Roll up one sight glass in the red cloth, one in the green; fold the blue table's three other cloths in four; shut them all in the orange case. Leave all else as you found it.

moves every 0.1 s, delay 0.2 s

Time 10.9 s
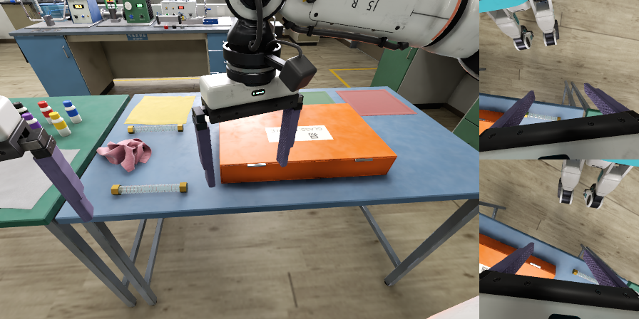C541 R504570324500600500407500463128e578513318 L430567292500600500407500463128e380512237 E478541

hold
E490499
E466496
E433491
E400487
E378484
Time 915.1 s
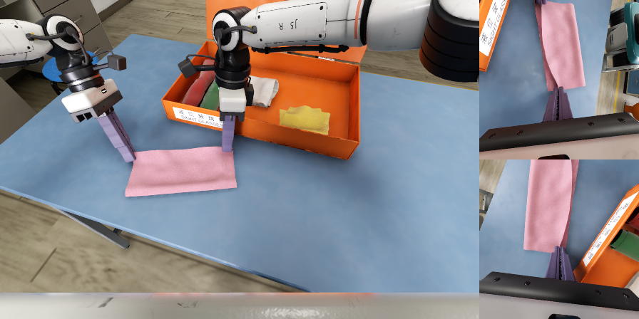C555 R492610338491598483492516598002e555521305 L435610329524590463508460409002e391526289 E500555

L500500500
R500500500500500500511 L500500500500500500511
hold
hold
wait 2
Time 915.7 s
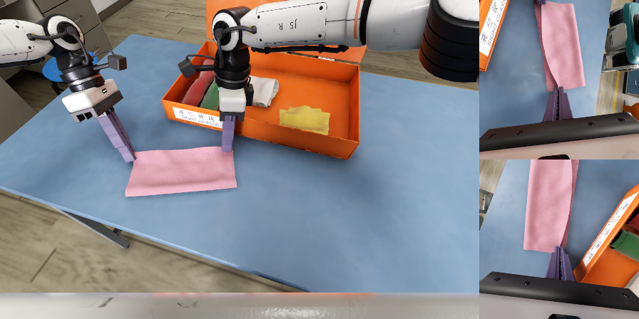C555 R492610337491598483492516598002e555521305 L435610329524589462508459409002e392526289 E500555

hold
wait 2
L500500501
R500499501 L499499501
R501497502 L499497502
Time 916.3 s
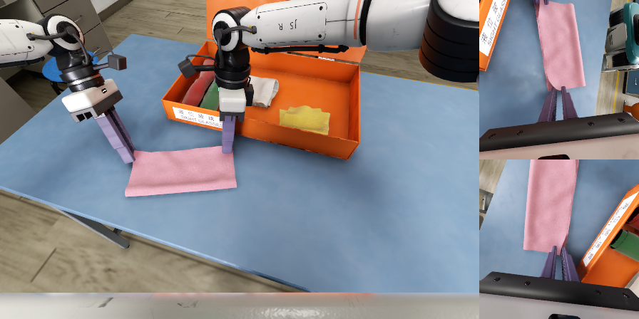C555 R492610337491598483492516598013e555521305 L435610329524589462508459409013e392526289 E500555

R500495501501500500500 L499495503
R500493502 L499493503
R501493502 L498493503
R501492502 L498493504
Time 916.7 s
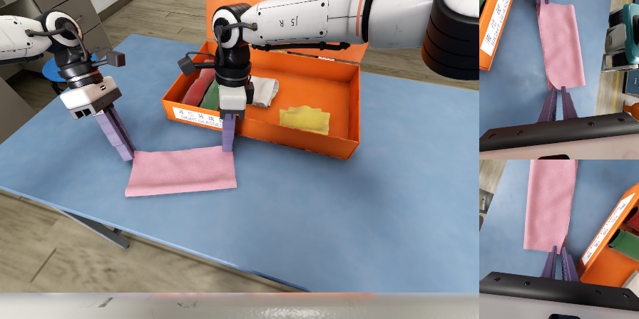C555 R492608338491598484492516598013e555520305 L435608330524589462508459409013e392525289 E500555

R501491502 L498492505e503494501
R501488501 L497491504
R502485501 L497490504
R502482500 L497488504
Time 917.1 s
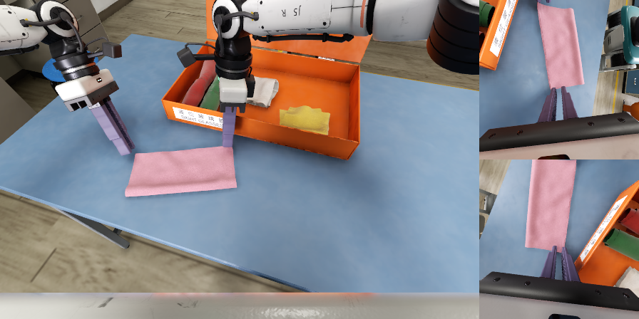C555 R493605339491598484492515598013e555519304 L434605332524589462508459409013e393524289 E500555

R502480499 L497487504
R502480499 L497489504
R502483500 L497491503
R501488500 L498493502
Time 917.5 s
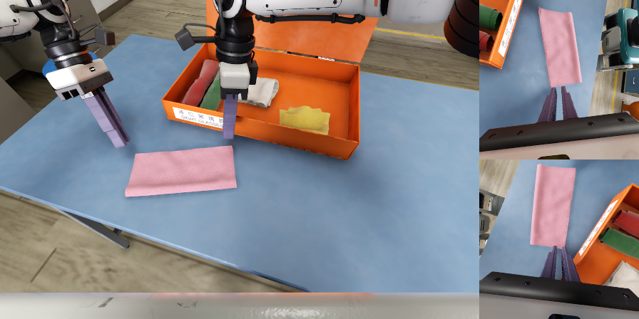C555 R494596339491598484492515598013e557515304 L432600334524589462508459409013e393522290 E500555

R501492500 L499495502
hold
R500499500
hold
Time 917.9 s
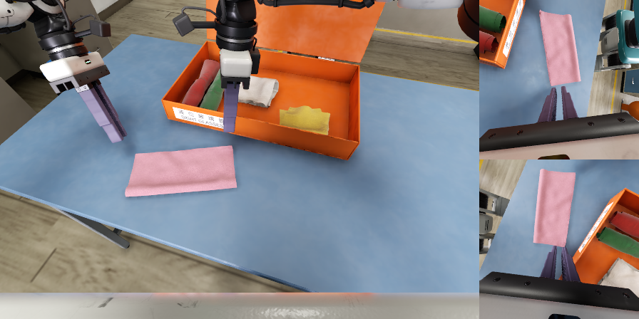C555 R494592339491598484492515598013e558512303 L432597335524589462508459409013e394521290 E500555

hold
R502499499501499500500 L500500499502499501503
R504496499502499500500 L501499499504499502504
R507492499503499500500 L501497499508498503500
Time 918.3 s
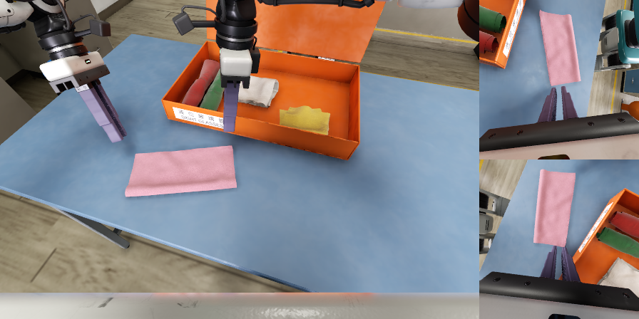C555 R494592339491598484491515598013e557512303 L432597335524589462508460409013e394521290 E500555

R509489498504498500500 L501496498511497504503
R512486497505498500500e516481493 L502494497513497504500
R514483496506498500500 L502493497515497505507
R515483496506498500500 L503494497515495505500
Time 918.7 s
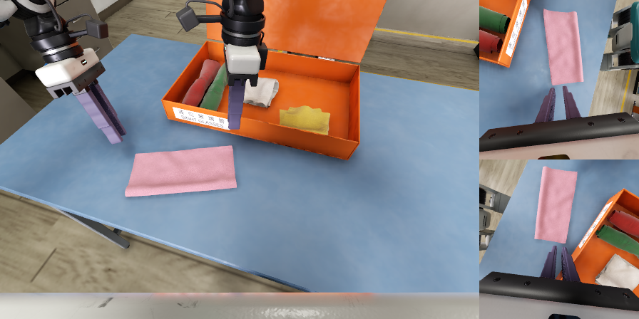C555 R497588338491599489489510599013e562508302 L432596334521595476513473405020e389517285 E500555

R515485496505498500500 L504494497513494505509e487489481
R516486496504497500500 L506496497510492504500e493489487
R519488494502497499500 L508497497507489504509
R520490493501497499500 L510499496502486504500
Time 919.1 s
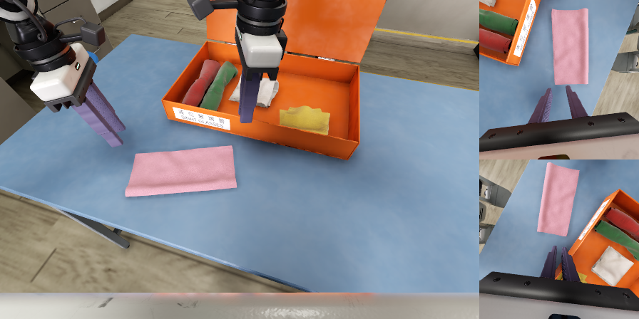C555 R504581336491600497486501599013e570500298 L434593333514599498522495403036e381513275 E500555

R520491493500497499503 L512500496499484503509
R521492492500497498500 L513501496498484503500
R521492491500497498500 L512501496498483503509
R521492491500497498500 L513501496498483503500
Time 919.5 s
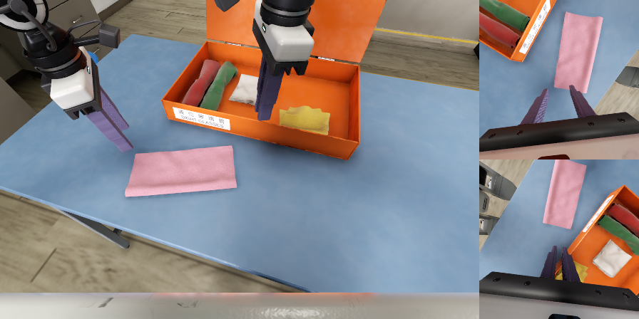C555 R513576333493600499481500598015e579496294 L438593331508600503542499409054e382509275 E500555

R521492492500498499500 L513501496499483502509
R521492492500498499500 L513501496499483502500
R521492491500497498500e516494489 L513501496498482503507
R522493491500496498500e516494488 L513502496498482502500
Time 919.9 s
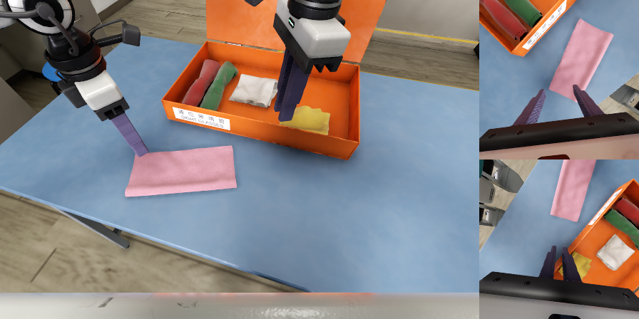C555 R522573330494600499478499597016e587494290 L444593329504600502564500423072e387506279 E500555

R524494490500497499503 L513503496499483502508
R526495489500497499500 L513504496499483501500e513493508
R527496488500496499500 L514505497500483500507
R528497487500495499500 L515506497500483500500
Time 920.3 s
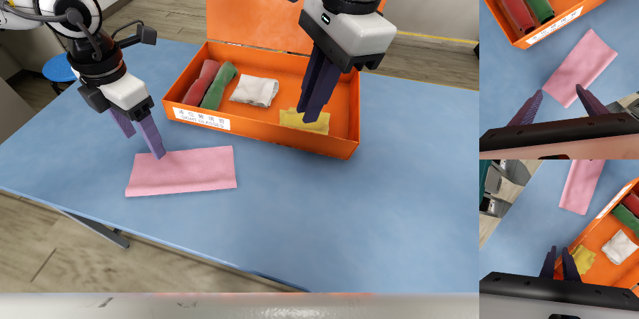C555 R532570325496600500473499596018e595492285 L450594327499600500582501443087e393504283 E500555

R529498486500495498500 L515507496500482500508
R530498486500495498500 L515507497500482500500
R530498486499496499500 L514507496500483500506
R530498487499496499500e522506479 L514507496500483500500
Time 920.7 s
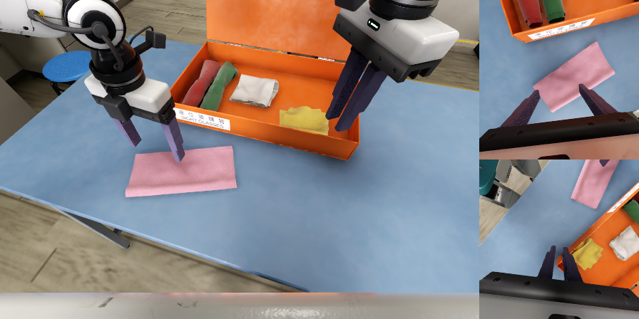C555 R544569320498600500466499594019e606493278 L456597326499600500594501467102e398502286 E500555

R530498487500495499503e521506478 L514508497500483500500
R530497486500495499500 L513508497500485499500
R531498486500495499504 L512508498500487499500
R531499485500495499500 L510508498500491500500
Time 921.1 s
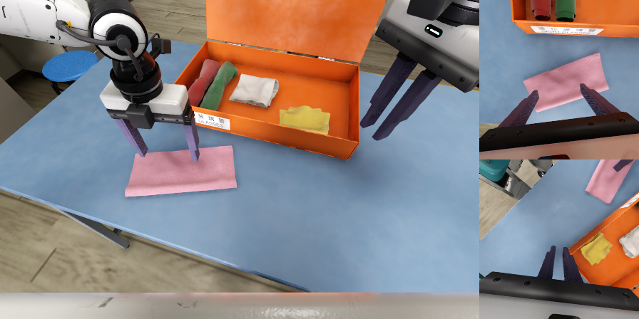C555 R557568314499600500459499591019e616496268 L462600325499600500600501492108e403502289 E500555

R532500485500496499505 L507509499501494500503
R533500485500496499500 L505510499501496500500
R532500485499495499500 L504510499500497500500
R529500487499495499500 L504509500
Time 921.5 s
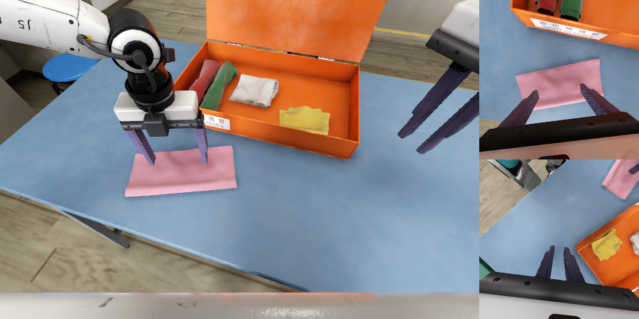C555 R571567307499600501453499588024e626503258 L466604324499600501600501505108e407502292 E500555

R526500489500496500500e511515478 L503509500500499500500
R521500491500497500503e508513483 L501508500
R517500493e506512488 L500507500
R513500495499499499500 L500506501
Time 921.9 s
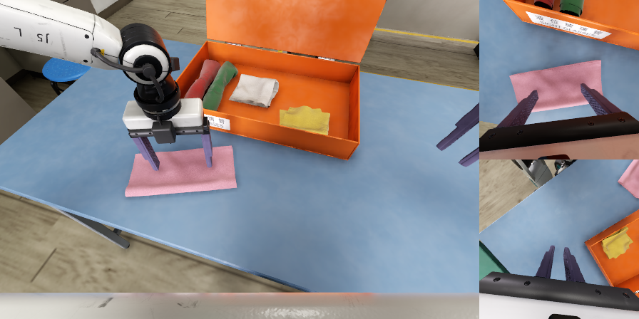C555 R584567302499600501447499585027e633512247 L467608324499600500600501507111e409504294 E500555

R510500497500499499500 L500505501
R507500497500499499500 L500503500
R504500498500499500500 L500502500
R502499500
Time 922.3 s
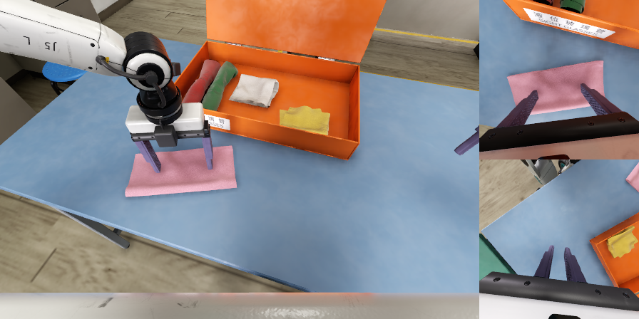C555 R589567299500600500446500584027e635517242 L467611324499600500600501507111e410506295 E500555

hold
R500500500
hold
hold
L500501500
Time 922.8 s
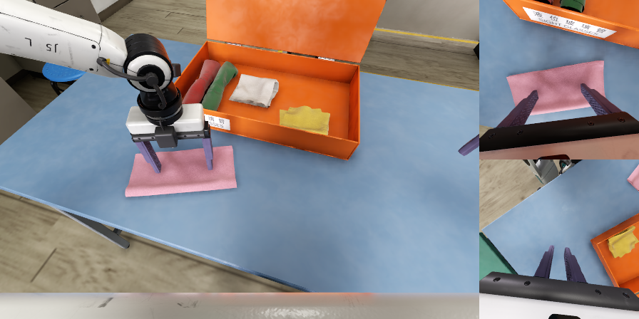C555 R590567299500600500445500584027e635517242 L467611324499600500600501507111e410506295 E500555

L500502500
L500503500
hold
L500502500
L500502500
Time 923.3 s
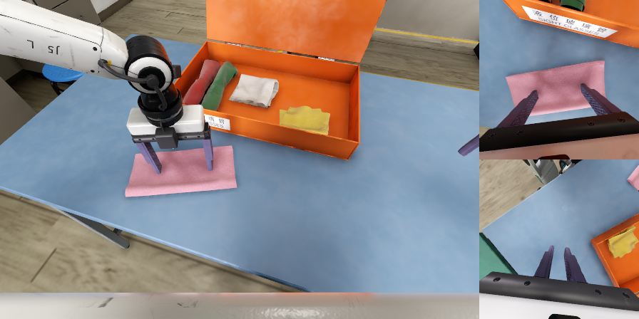C555 R590567299500600500445500584027e635517242 L467612324499600500600501507111e410506295 E500555

L500503500
L500503500
L497502499500498500497
L493502499500496500500
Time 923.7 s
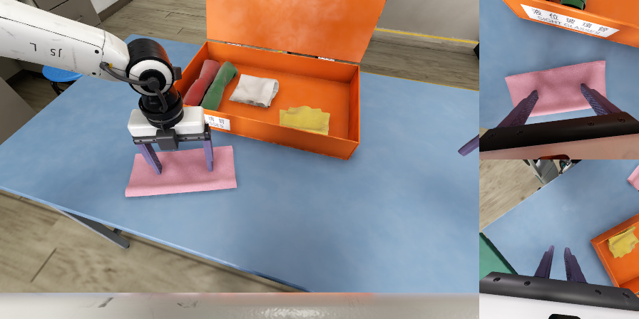C555 R590567299500600500445500584027e635517242 L467613324499600500600501507111e410507295 E500555

L488503499500495500500
R500500500 L485502499500494500508
L486502499499494501500
L490502499499496501500
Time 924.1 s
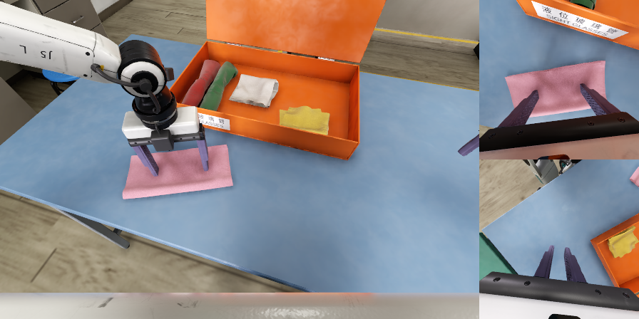C555 R590567299500600500445500584027e635517242 L464613324500600501599500513108e408507294 E500555

L494502499
L497502499500499500500
hold
hold
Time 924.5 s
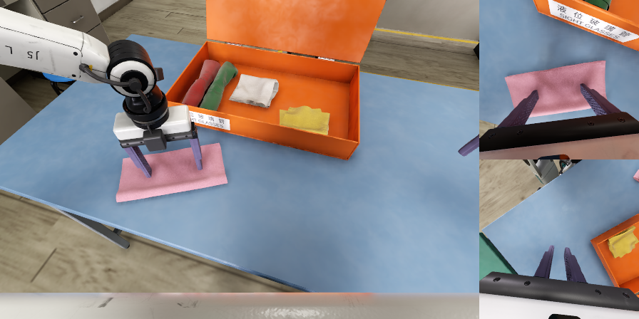C555 R590567299500600500445500584027e635517242 L461613324500600500598500518109e405507293 E500555

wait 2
L497502500500499501500
L493503500500498501500
L489503499500496500500
L484502499499494500500
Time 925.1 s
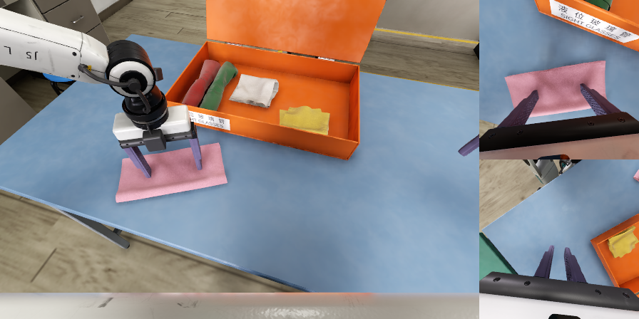C555 R590567299500600500445500584027e635517242 L461613324500600500598500519109e405506293 E500555

L482502499499493501500
L481502499500492501500
L481502498500492501500
L481502498500492500500
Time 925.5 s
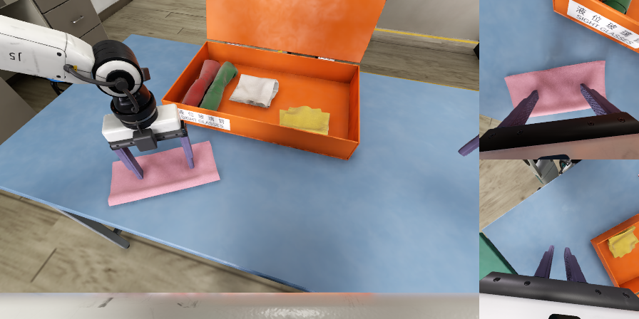C555 R590567299500600500445500584027e635517242 L454613323500600500596500527109e399506289 E500555

L482502499500492500500
L482502499500493501500
L482502499499493501500
L482502499499492500500
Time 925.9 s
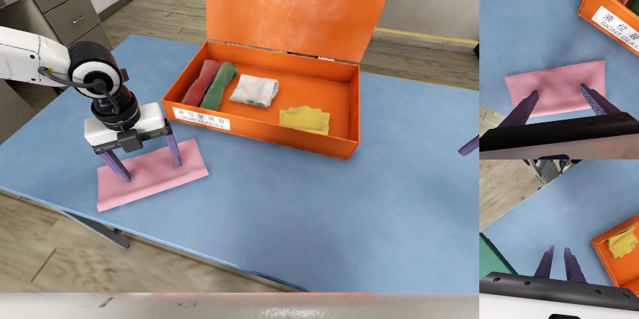C555 R590567299500600500445500584027e635517242 L448613323500600501593500537109e395507286 E500555

L482502499500492500500
L482502499500493501500
L482502499500493501500
L481502499500492501500
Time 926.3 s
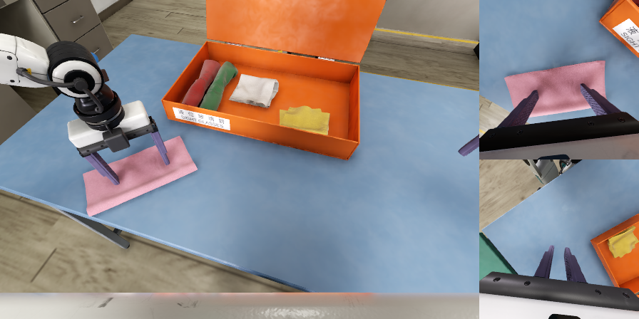C555 R590567299500600500445500584027e635517242 L440613323500600500588500548109e389507282 E500555

L481502498500492500500
L482502498500492500500
L482502499499492501500
L482502499499493501500
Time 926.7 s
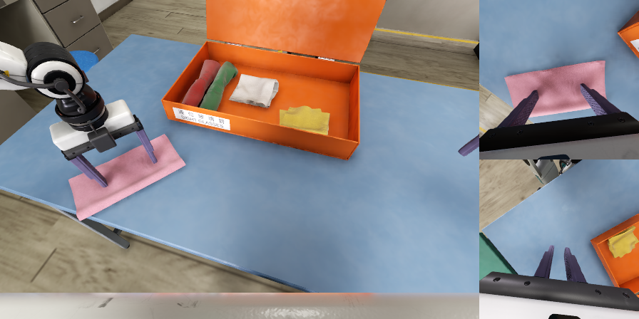C555 R590567299500600500445500584027e635518242 L433613323500600501582500557109e385508278 E500555

L482502499500493500500
L481502499500492500500
L481502499500492501500
L482502499500492501500
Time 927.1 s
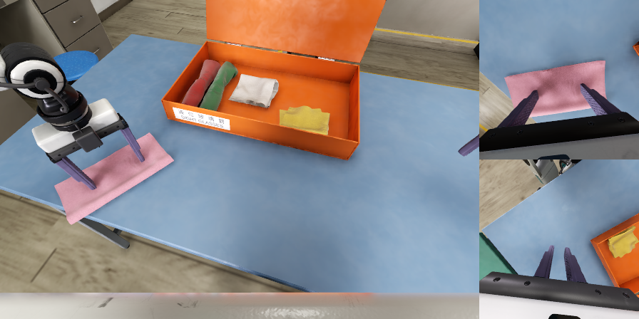C555 R590567299500600500445500584027e635517242 L426613322500600500576500565109e381509274 E500555

L482502498500493501500
L481502499500493500500
L481502499500492500500
L482502499499492501500
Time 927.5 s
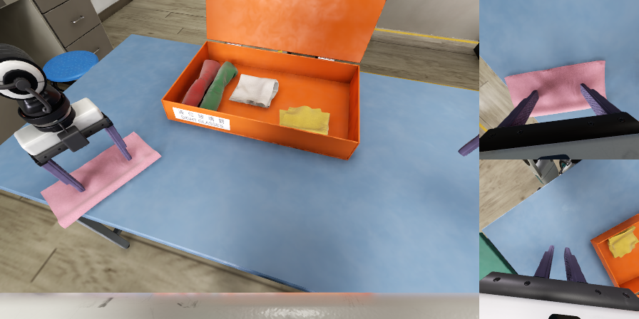C555 R590567299500600500445500584027e635517242 L418613322499600501567500574109e377511268 E500555

L484503499500493501500
L487503499500495500500
L491503498499497500500
hold
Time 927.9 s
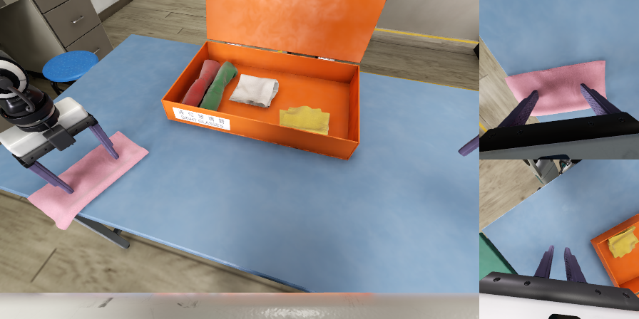C555 R590567299500600500445500584027e635517242 L412613322499600500560500580109e375512266 E500555

hold
hold
hold
hold
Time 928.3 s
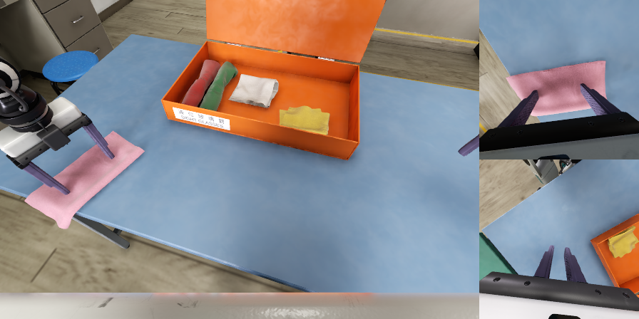C555 R590567299500600500445500584027e635517242 L410613322500600500558500582109e374512265 E500555

hold
L499500500
L499498499500500501490e497504497
L499494499501499500490e495506494
L499490498501499499490e493504489
